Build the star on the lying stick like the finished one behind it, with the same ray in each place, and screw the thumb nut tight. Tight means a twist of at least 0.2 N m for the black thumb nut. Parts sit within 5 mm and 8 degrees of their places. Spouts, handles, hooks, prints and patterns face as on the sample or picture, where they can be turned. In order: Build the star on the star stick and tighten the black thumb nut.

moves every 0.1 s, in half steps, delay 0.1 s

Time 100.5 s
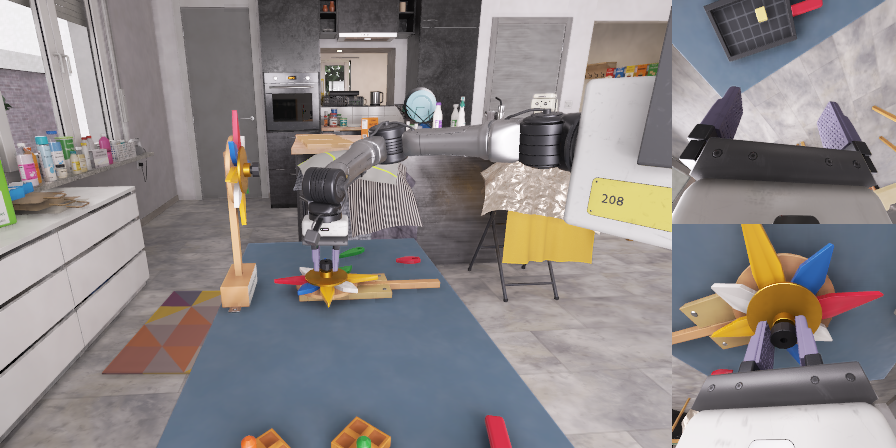C517 R490586448500600500403500524029e532526517 L572531305476595520561499579094e653520269

R499502499500608500500
R500502500500608500500
R500500500499606501500e500498500
R500500500500606500500
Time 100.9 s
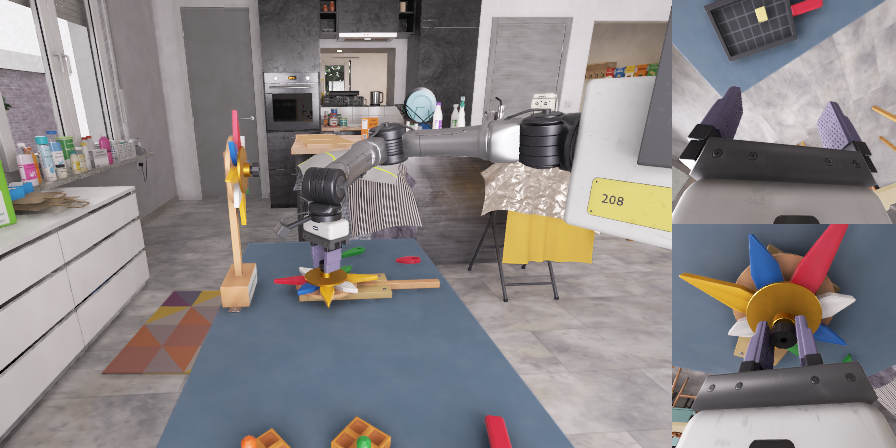C517 R490586448500600500443500582029e532527517 L572531304476595520561499579094e653520269

R500500500500608500500
R500500500500608500500
R500500500500606500500e499496499
R500500500500606500500
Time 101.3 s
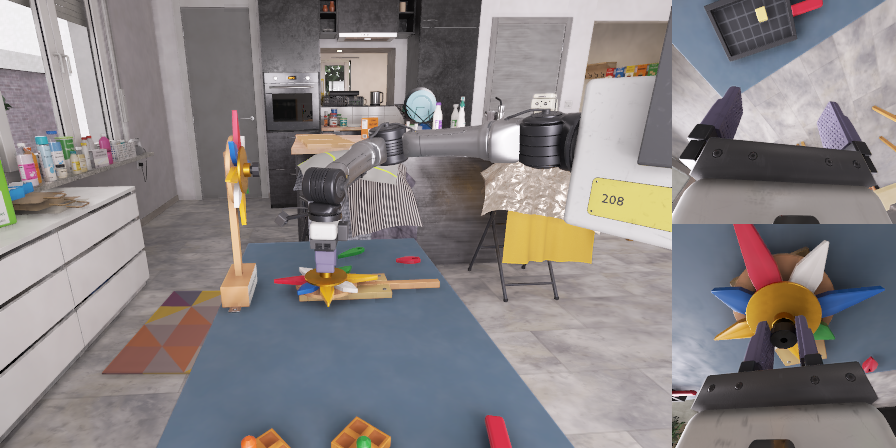C517 R490586448500600500521500598029e532527517 L572531304476595520561499579094e653520269

R500500500500606500500
R500500500500606500500
R500500500500608500500
R500500500500608500500
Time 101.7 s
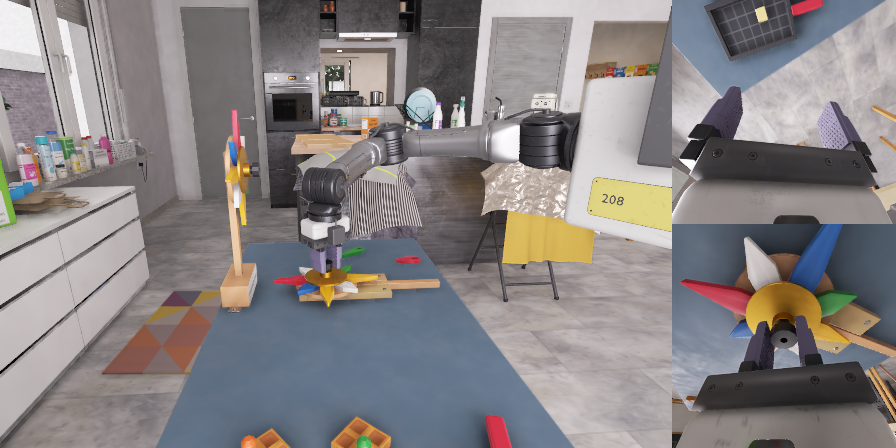C517 R490586448500600500585500552029e532527517 L572531304476595520561499579094e653520269

R500500500500606500500e499498499
R500500500500598500510
R501500501500562500507
R501500501500522500500
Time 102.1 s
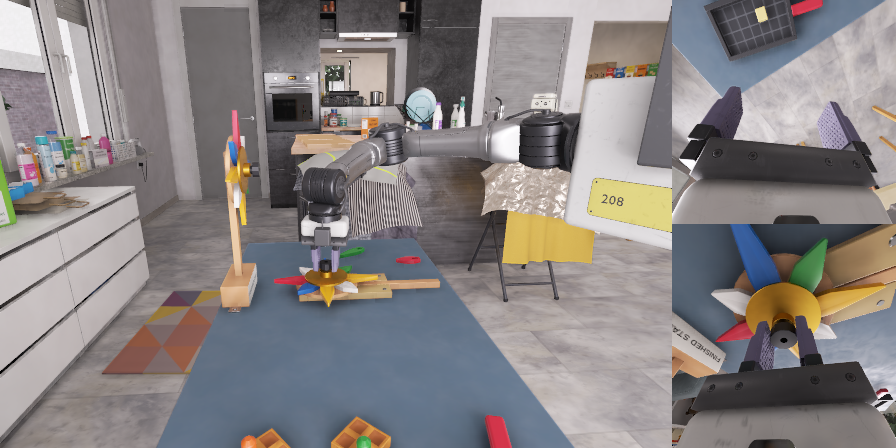C517 R490586448500600500598500481029e532527517 L572531305476595520561499579094e653520269

R500500500
hold
hold
R500500500500492500500
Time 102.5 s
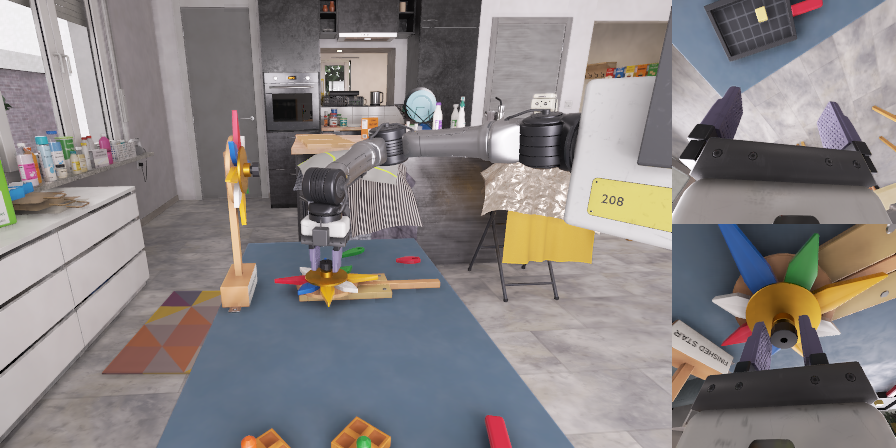C517 R490586448500600500597500477036e532527517 L572531305476595520561499579094e653520269

R500500500500456500500
R500500500500416500500
R500500500500396500500
R500500500500392500500e499496499
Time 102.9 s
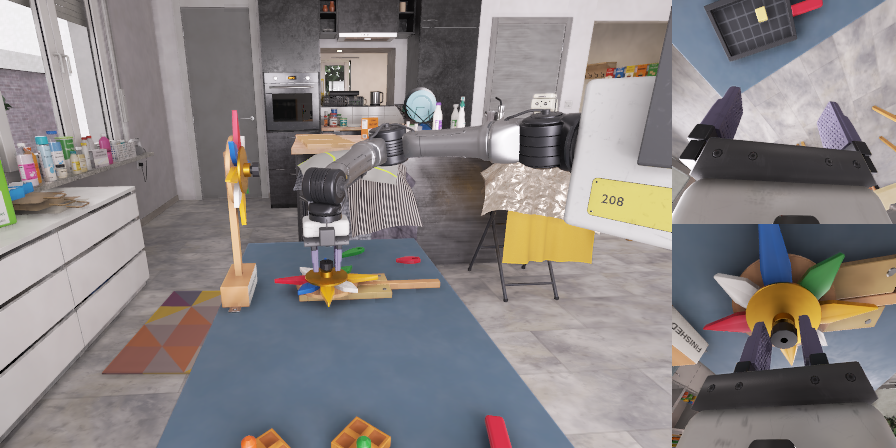C517 R490587448500600500598500520036e532527517 L572531305476595520561499579094e653520269

R500500500500392500500
R500500500500394500500
R500500500500394500500
R500500500500392500500e499496499
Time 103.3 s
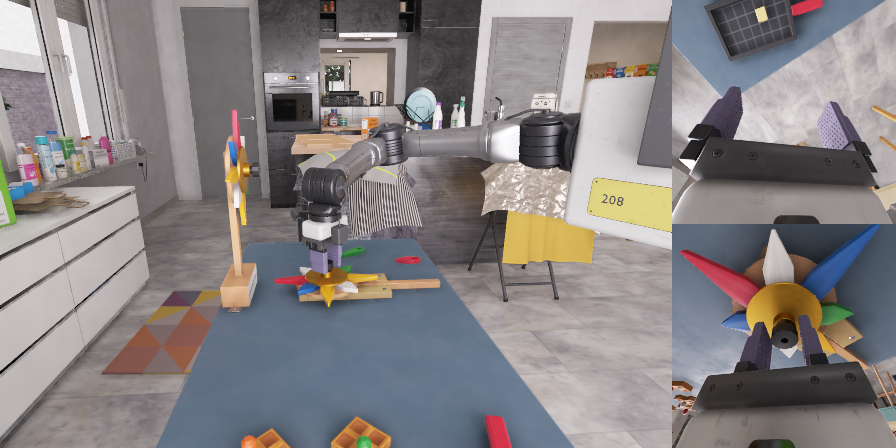C517 R490586448500600500553500585036e532527517 L572531305476595520561499579094e653520269

R500500500500394500500
R500500500499394501500
R500500500499392501500
R499500501500392500500
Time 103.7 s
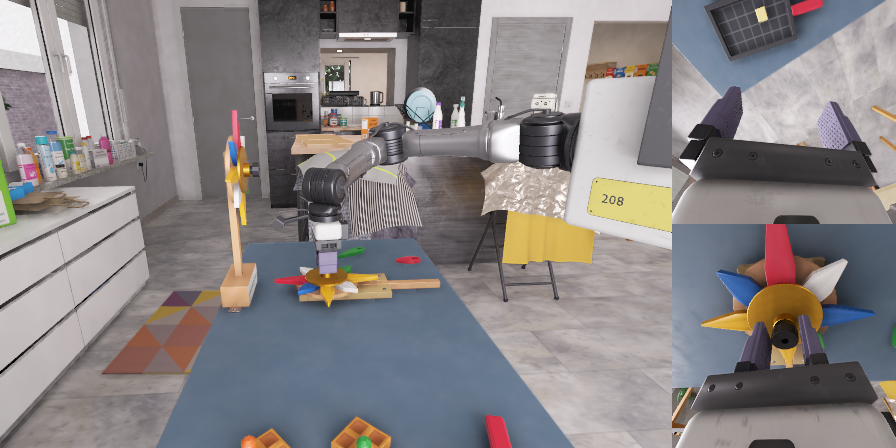C517 R490587448500600500474500597036e532526517 L572531304476595520561499579094e653520269

R500500500500394500500e497492497
R500500500500394500500
R500498500500394500500
R500500500500394500500
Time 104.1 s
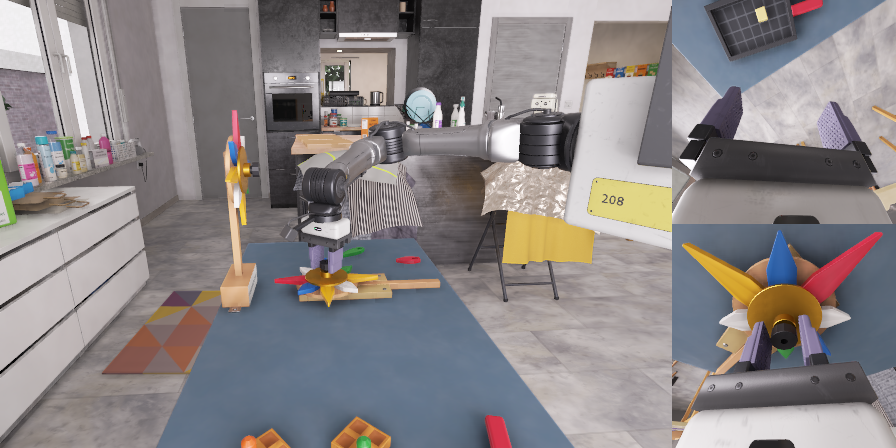C517 R490586448500600500412500547036e532526517 L572531304476595520561499579094e653520269

R500500500500392500500
R500500500500392500500
R500500500500394500500
R500500500500394500500e499496499
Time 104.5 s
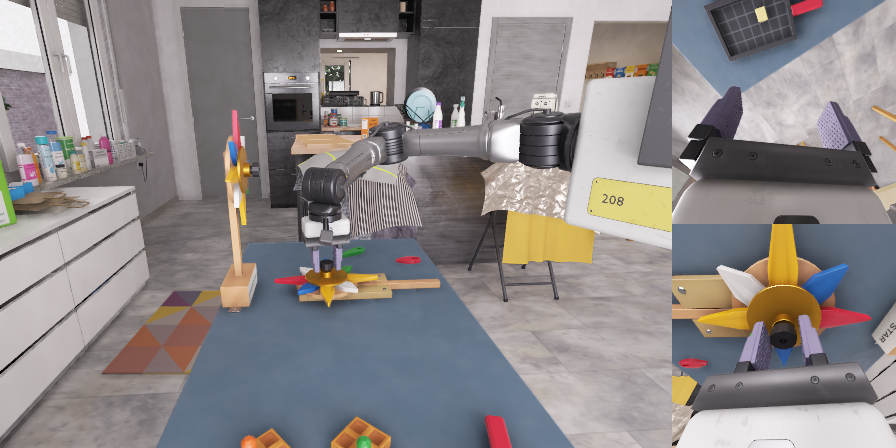C517 R490586448500600500405500468036e532526517 L572531304476595520561499579094e653520269

R500500500500394500500
R500500500500392500500
R500500500500392500500
R500500500500394500500e499496499
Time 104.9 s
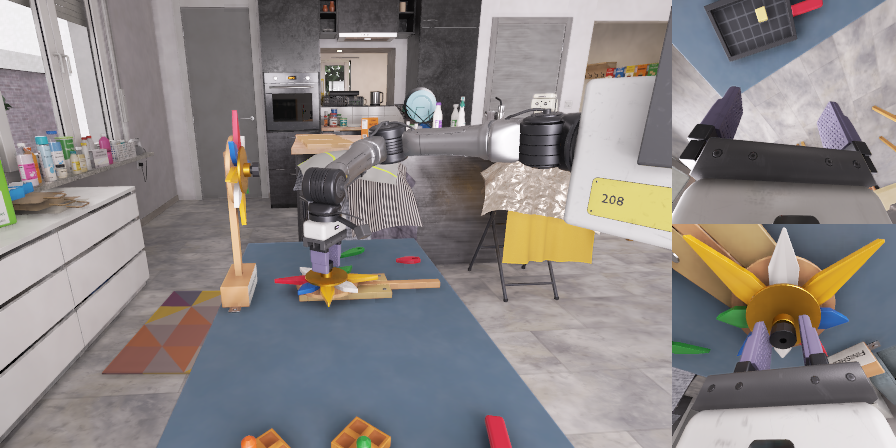C517 R490586448500600500459500409036e532526517 L572531304476595520561499579094e653520269

R500500500500394500500
R500500500500392500500
R500500500500392500500
R500500500500398500500
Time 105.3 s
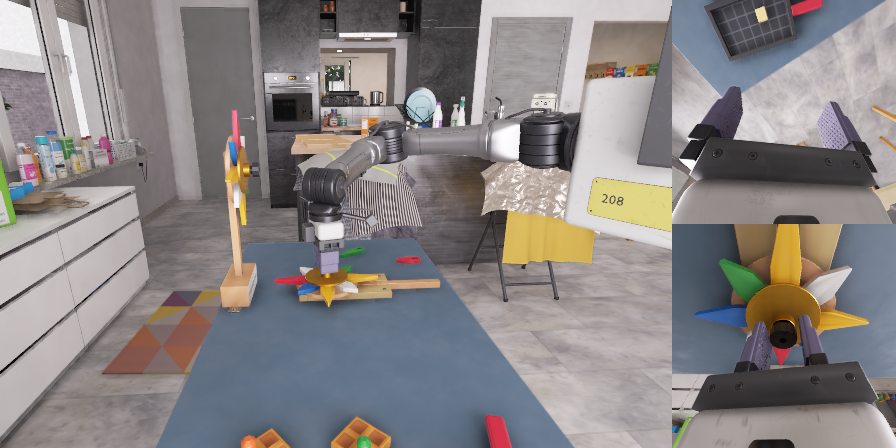C517 R490587448500600500538500408036e532525517 L572531305476595520561499579094e653520269

R500500500500424500500e499496499
R500500500500452500500
R500500500500476500500
hold
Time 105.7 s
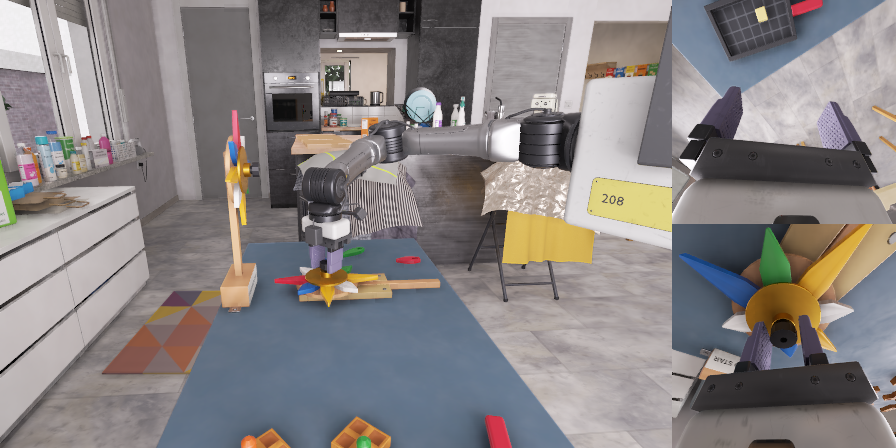C517 R490586448500600500578500438036e532525517 L572531305476595520561499579094e653520269

R500500500
hold
R500500500500500500490
hold
R500500500
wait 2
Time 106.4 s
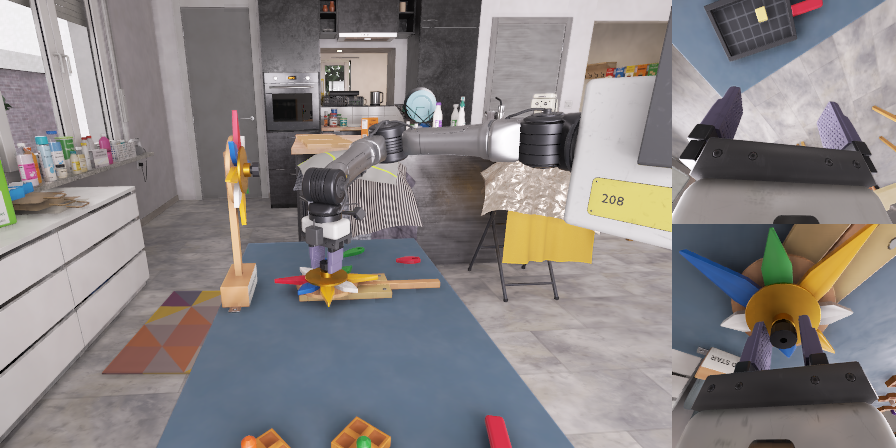C517 R490587448500600500579500439033e532525517 L572531304476595520561499579094e653520269

hold
R500500500500502500495
R500500500500516500500
R500502500500536500500
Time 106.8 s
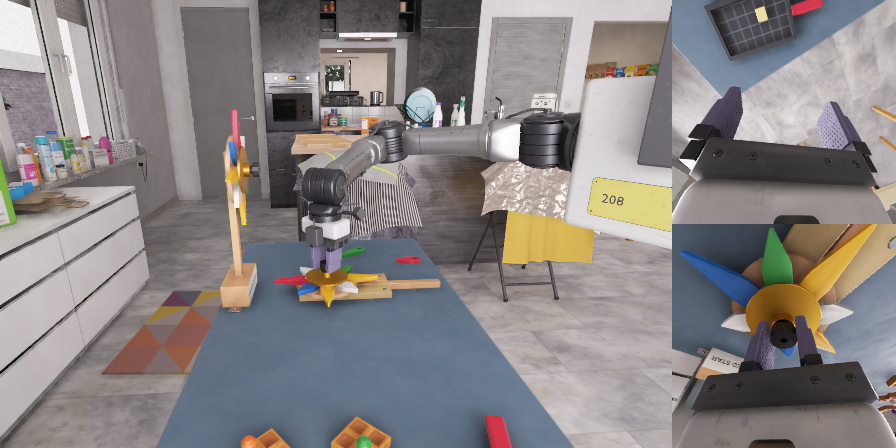C517 R490587448500600500578500437029e532525517 L572531304476595520561499579094e653520269

R500502500500566500500
R500502500500592500500
R500502500500604500500e499496499
R500502500500608500500
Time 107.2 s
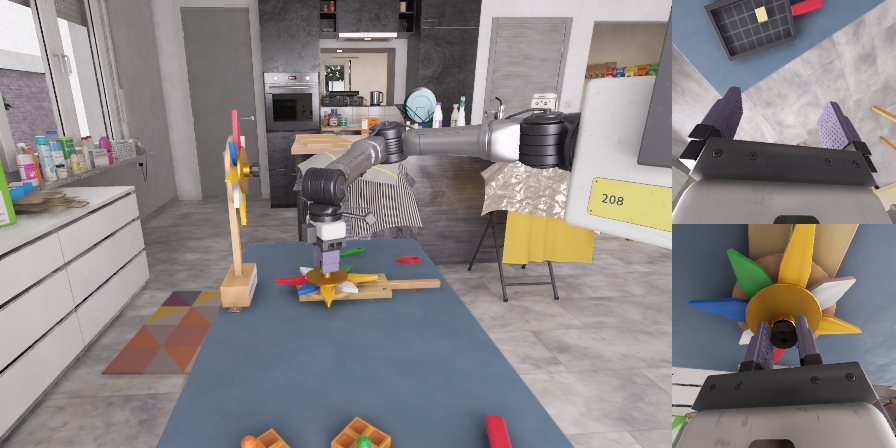C517 R490587448500600500523500403029e532525517 L572531305476595520561499579094e653520269

R500502500500608500500
R500502500500606500500
R500502500500606500500
R499502499500608500500
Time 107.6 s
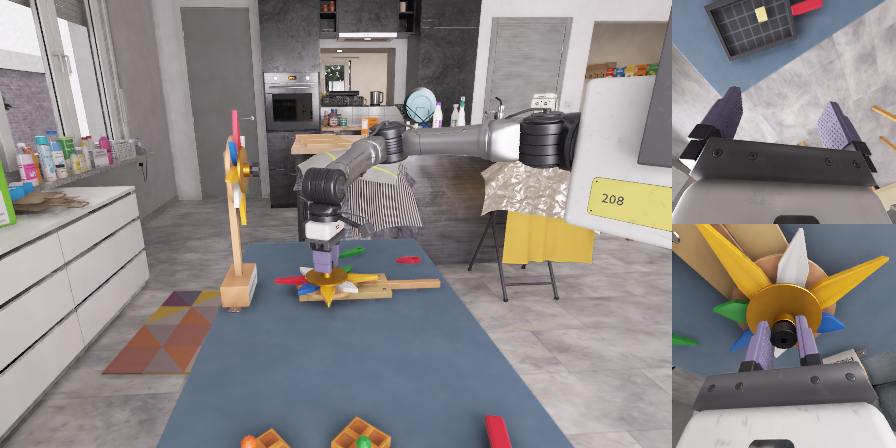C517 R490587448500600500453500412029e532525517 L572531305476595520561499579094e653520269

R499502499500608500500e497496497
R500502500500608500500
R500502500500606500500
R501502499500606500500
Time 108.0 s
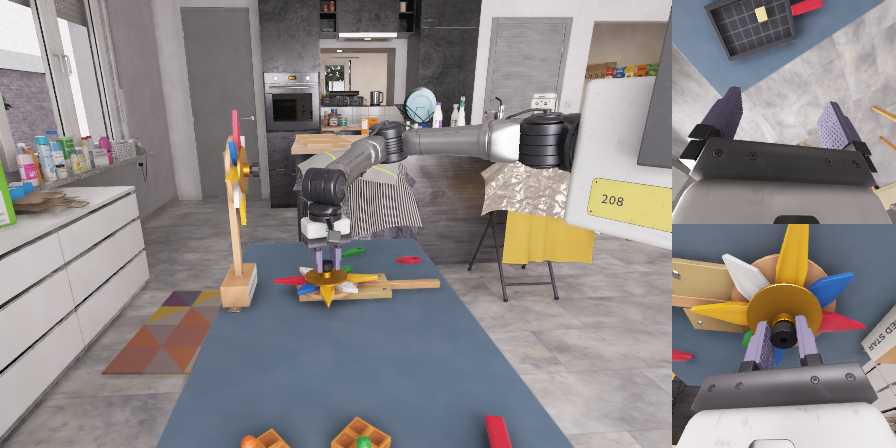C517 R490587448500600500403500474029e532525517 L572531305476595520561499579094e653520269

R500502500500608500500
R499502499500608500500
R499502499500606500500e499498499
R500502500500606500500
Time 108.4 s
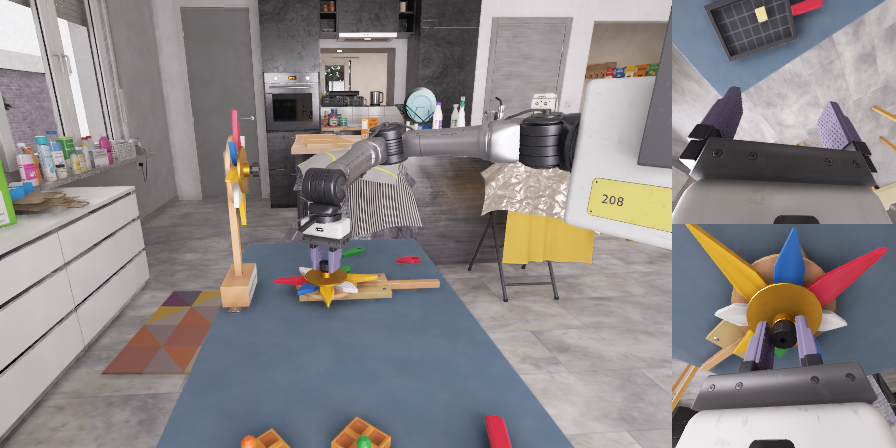C517 R490587448500600500415500553029e532526517 L572531305476595520561499579094e653520269

R500500500500606500500
R500500500500608500500
R500500500500608500500
R500500500500606500500e499496499
